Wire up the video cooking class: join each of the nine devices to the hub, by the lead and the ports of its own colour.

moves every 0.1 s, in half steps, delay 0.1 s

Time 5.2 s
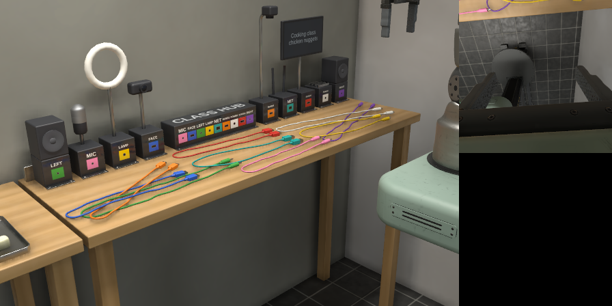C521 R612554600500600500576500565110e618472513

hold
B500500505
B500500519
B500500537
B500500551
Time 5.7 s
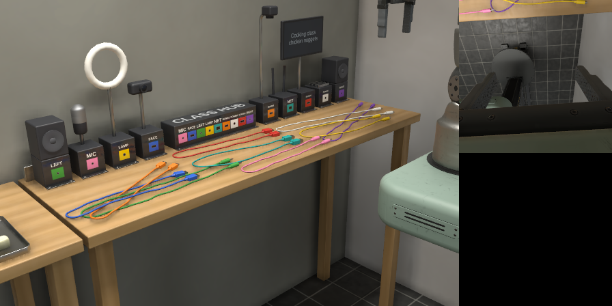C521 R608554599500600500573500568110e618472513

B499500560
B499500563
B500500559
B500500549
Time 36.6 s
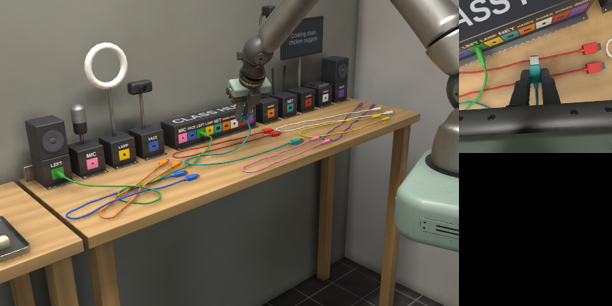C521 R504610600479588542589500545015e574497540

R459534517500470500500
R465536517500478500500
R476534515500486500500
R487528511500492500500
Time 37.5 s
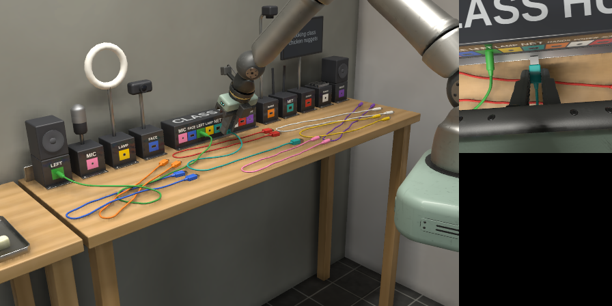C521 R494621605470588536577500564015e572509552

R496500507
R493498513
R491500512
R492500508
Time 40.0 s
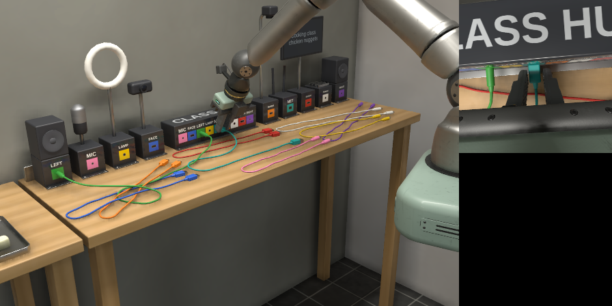C521 R491621609469588536576500565021e572512555

R514464485500504500500e519470488
R526464483500516500503
R532472485500528500500
R533480489500534500500
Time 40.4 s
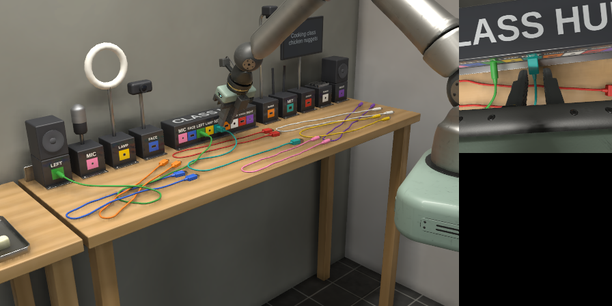C521 R495614606472588538581500558024e574504550

R535486489500536500500
R535492489500536498500
R535494489500536498500
R537498490500538500500
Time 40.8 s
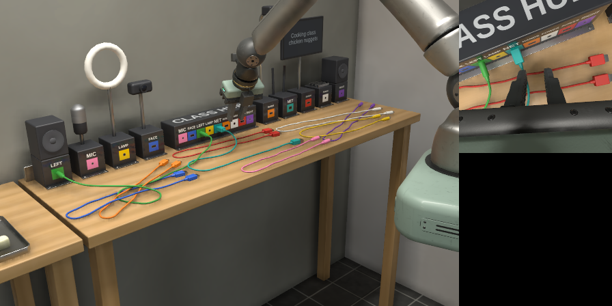C521 R502611604482588544593500538024e571501543

R540498488500538500500
R540500488498536500500
R539500490500536500500
R540500488500536500500e496494489
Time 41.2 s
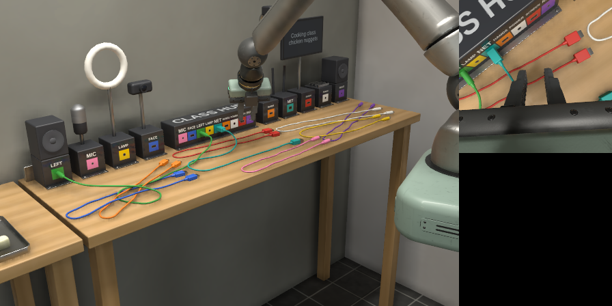C521 R510611602495588547599501510024e569498537

R538500486500536498500
R539500490500536498500
R540502488500536500500
R540500488498536500500
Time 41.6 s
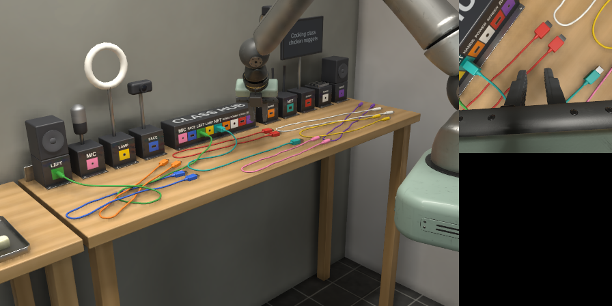C521 R519611600508588547598500482024e568497535

R540500488498536500500
R537500490500536500500
R540500488500536500500
R540502488500536500500
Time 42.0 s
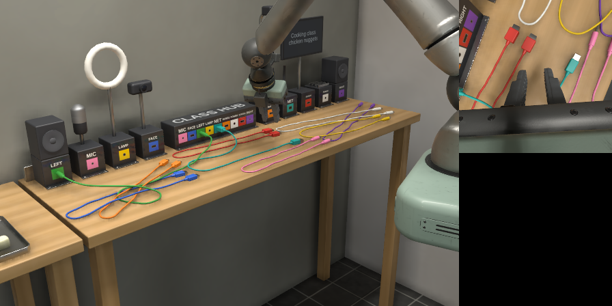C521 R528611597520588542590500456024e568496533

R537506490500536500500
R535514489500538498500
R535520491500536498500e495514513
R533524491500534500500
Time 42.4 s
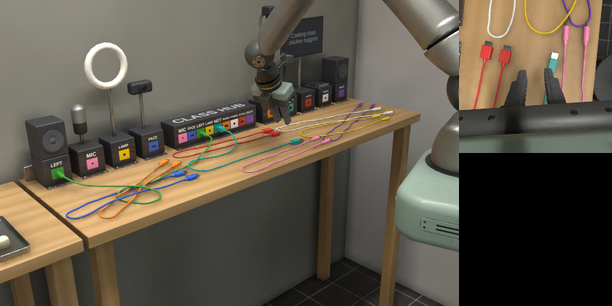C521 R536612595532588535574500433024e567497533

R531524491500532500500
R522520493500524500500
R513514495498516500500
hold
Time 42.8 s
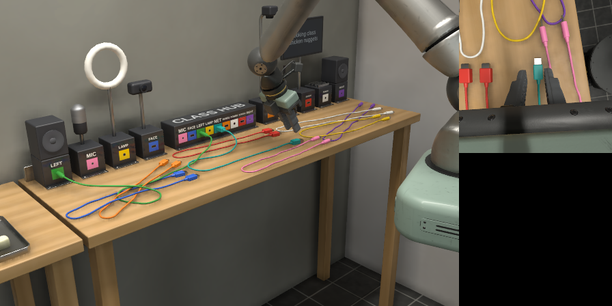C521 R542617593539588527556500417024e566500536

R502500500500502500500
hold
hold
hold
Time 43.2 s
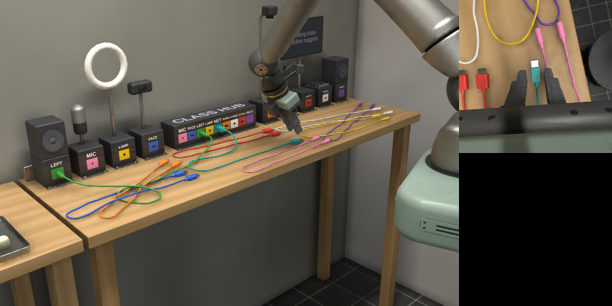C521 R544618593540588525553500415024e565500536

R498514500
R498526500
R498532500
R500530500
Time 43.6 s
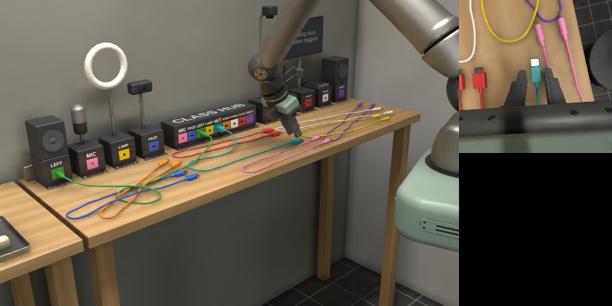C521 R543622593540588525553500416024e564502537

R500524500
R500518500
R500510500
hold
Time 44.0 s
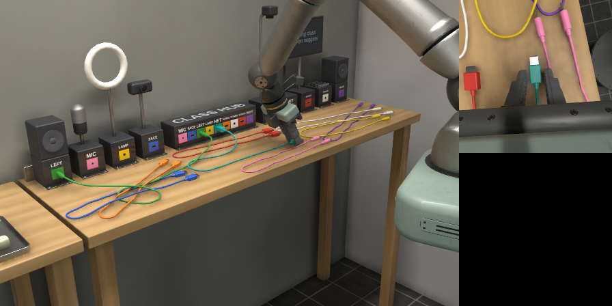C521 R543627593540588525554500416024e562505538

hold
R500500500500500500476
hold
hold
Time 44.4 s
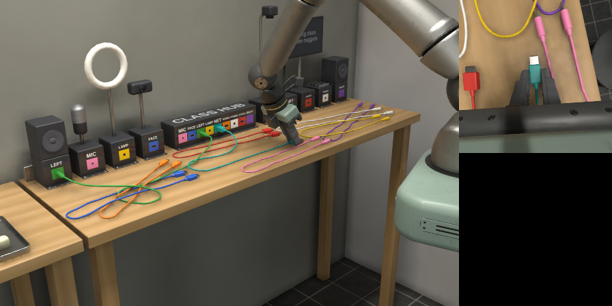C521 R543627593540588525554500416015e561505538

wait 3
R500476500500494500500
R503450503500486500500
R512428509500478500500
R520418519500470500500e558440478
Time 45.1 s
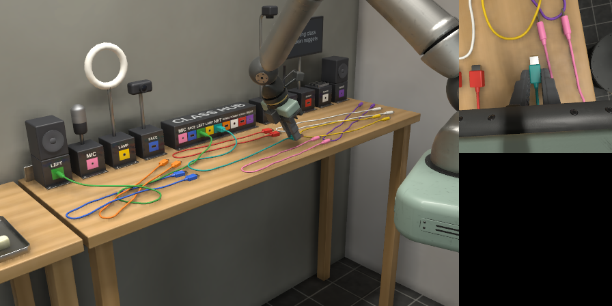C521 R543621593538588527558500418015e564501536

R523422526500464500500e564446482
R524436532500464500500e555456484
R520460537500464500500
R517480543500462500500
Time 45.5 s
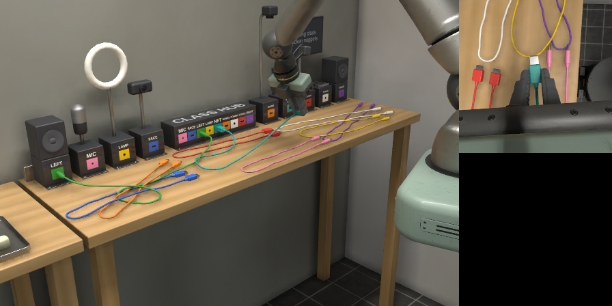C521 R548605599530588536576500436015e576490532

R515494544500462500500
R512498546500464500500
R512500546500464500500
R512500546500462500500
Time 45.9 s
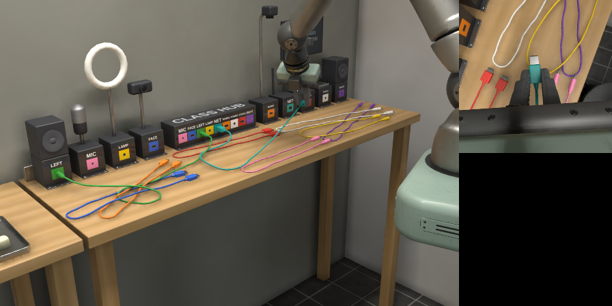C521 R551602608519588543592500460015e583488534

R514500546500462500500
R514500546502462500500
R512500546502462500500
R513500544500462500500
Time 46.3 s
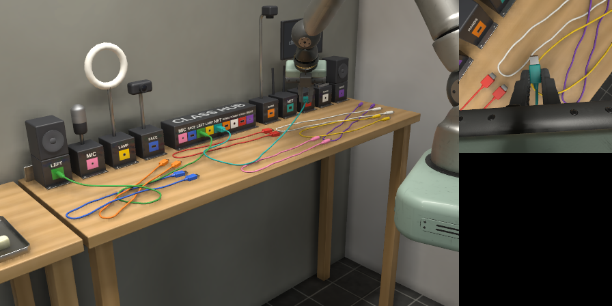C521 R554603619506588547599500488015e588488539

R514500546500464500500
R514500548500464500500
R512502546500462500500
R512504548500462502500
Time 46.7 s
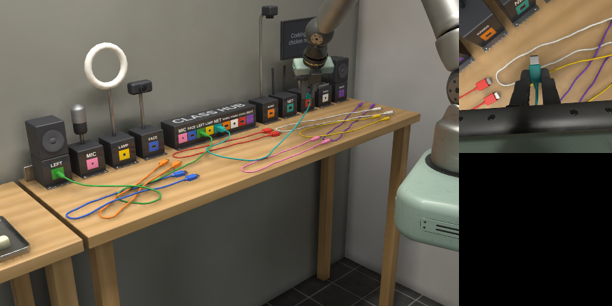C521 R557603629493588547599499516015e598490546

R507514551500462502500
R501526558500462500500
R494540564500464500500e567574575
R489548565500464500500
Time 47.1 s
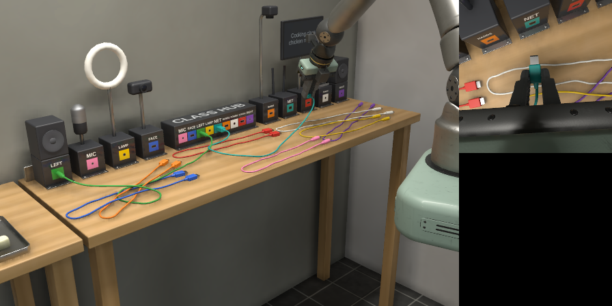C521 R558606640480588542590500543015e613498559

R489552557502470500500
R486550544502478500500
R486542528500486500500
R491532514500492500500
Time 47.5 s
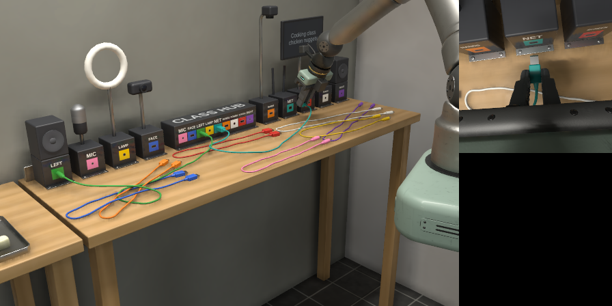C521 R555616653471588537578500562015e622516573

R495516505
hold
hold
hold
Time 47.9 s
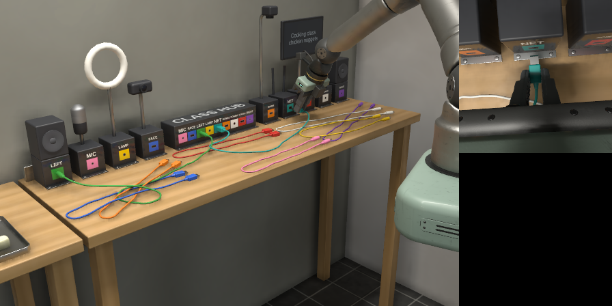C521 R554621655469588536576500565015e622520576

R495500505
R492498510
R491498512
R492500510
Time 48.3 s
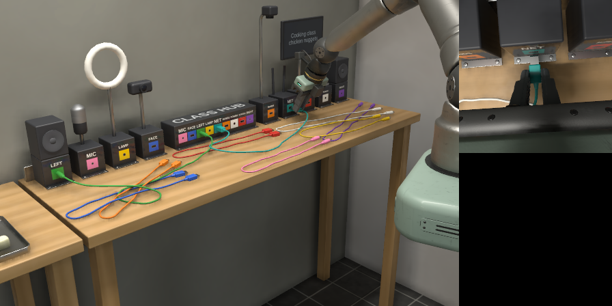C521 R553621656469588536576500565015e621521576

R489502512
R489500512
R486500515502500502500
R483500519
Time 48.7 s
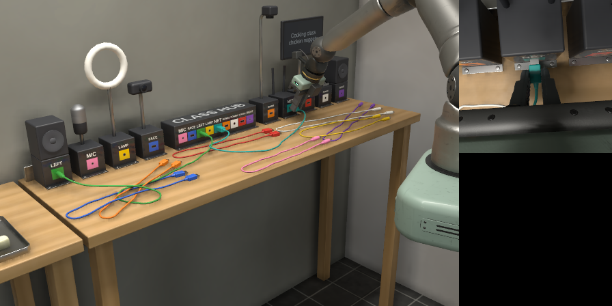C521 R551621658470588536576500565015e620523577

R481500520503500503500
R478502524505500503500
R482500518
hold
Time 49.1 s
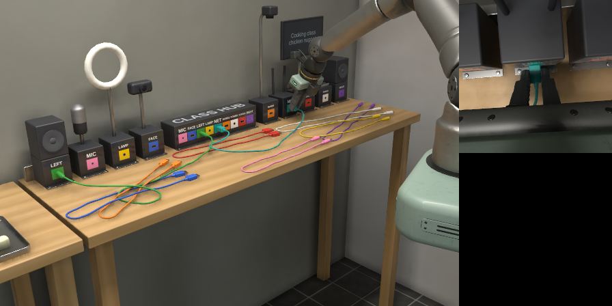C521 R550621659470588535576500565015e618525578

hold
R487500513
R492500506503500503500
R497500503
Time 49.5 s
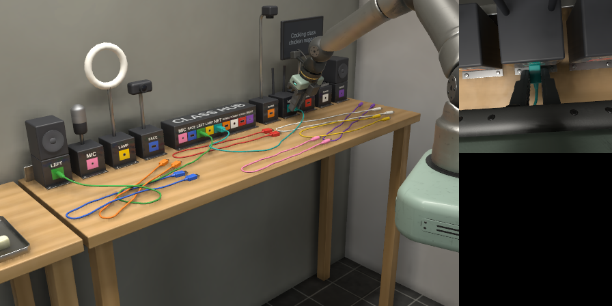C521 R550621659470588535576500565015e618525578

R500500500
R500500498502498500500
hold
R500498498500500500500
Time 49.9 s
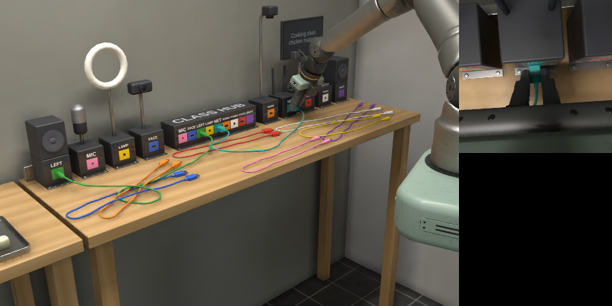C521 R550621659469588536576500565015e619524578

hold
hold
R500500498500500500510
R500500498500500500506
R502496498
